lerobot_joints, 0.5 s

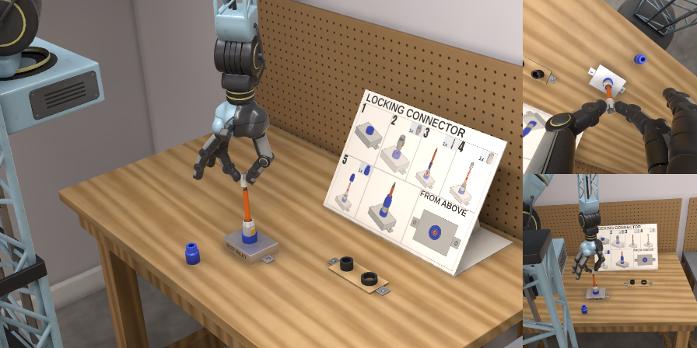R joints 31 48 6 133 -58 3 -84, 449 -173 198, -2 5 -100, -44 90 5, 11, tips 0 -17 176, 30 97 175, 0 17 178, -30 96 175. Torso joints 851. Camera -577 -1513 1071, 55 69 -46, 75 -65 -8
{"j1.pos": 31.3, "j2.pos": 47.7, "j3.pos": 6.3, "j4.pos": 133.2, "j5.pos": -58.4, "j6.pos": 2.8, "j7.pos": -84.4, "grip.pos": 7, "thumb_x.pos": 0.0, "thumb_y.pos": -17.1, "thumb_z.pos": 175.8, "index_x.pos": 30.3, "index_y.pos": 96.5, "index_z.pos": 175.2, "middle_x.pos": 0.0, "middle_y.pos": 17.0, "middle_z.pos": 178.1, "ring_x.pos": -30.3, "ring_y.pos": 96.4, "ring_z.pos": 175.4, "t1.pos": 850.8}

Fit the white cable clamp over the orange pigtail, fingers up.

{"j1.pos": 28.1, "j2.pos": 49.8, "j3.pos": 3.0, "j4.pos": 132.4, "j5.pos": -58.4, "j6.pos": -0.1, "j7.pos": -83.6, "grip.pos": 0, "thumb_x.pos": 0.0, "thumb_y.pos": -11.6, "thumb_z.pos": 173.6, "index_x.pos": 30.3, "index_y.pos": 96.4, "index_z.pos": 175.1, "middle_x.pos": 0.0, "middle_y.pos": 8.5, "middle_z.pos": 174.8, "ring_x.pos": -30.3, "ring_y.pos": 96.6, "ring_z.pos": 175.3, "t1.pos": 850.8}
